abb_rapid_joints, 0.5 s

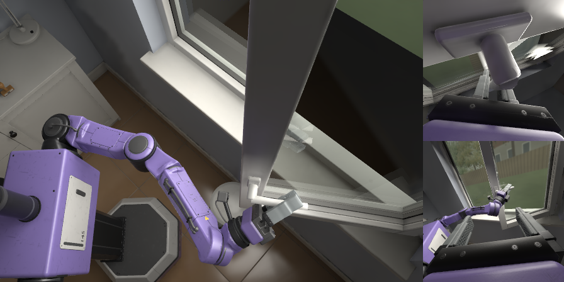R joints 153 79 57 80 146 90 -79, 478 -365 1464, 34 94 -7, 94 -34 -6, 94. L joints 99 -13 100 44 -47 97 118, 719 -26 1424, 85 42 33, -10 -49 87, 21. Torso joints 826. Camera 586 -151 2116, -6 36 -93, 100 -2 -7
T_ROB_R: MoveAbsJ [153.3,78.7,57.1,80.3,145.6,89.7,-79.5], vmax, fine, tool0;
T_ROB_R: g_MoveTo 94.0;
T_ROB_L: MoveAbsJ [98.8,-13.0,100.0,44.0,-46.9,96.8,118.4], vmax, fine, tool0;
T_ROB_L: g_MoveTo 21.0;
Set_torso [825.8];

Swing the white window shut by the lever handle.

T_ROB_R: MoveAbsJ [153.4,78.8,57.1,80.4,145.5,89.8,-79.4], vmax, fine, tool0;
T_ROB_L: MoveAbsJ [93.2,11.8,106.2,69.8,-41.2,85.5,124.2], vmax, fine, tool0;
T_ROB_L: g_MoveTo 0.0;
